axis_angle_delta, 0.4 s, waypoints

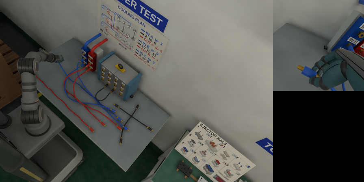R 487 335 91, 7 27 -96, 94 -34 -3, 10, tips 12 26 104, 19 50 106, 4 49 105. Base. Camera -60 -570 1392, 50 19 -84, 61 -77 19

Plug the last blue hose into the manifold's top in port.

position: 0.8 -5.5 4.9; rotation: 0.17 0.24 -0.96 33.1; gripper: 0.0; thumb: 0.3 2.2 -0.9; index: -0.2 -1.5 -0.6; middle: 0.0 -0.8 -0.4
base: 0.0 0.0 0.0
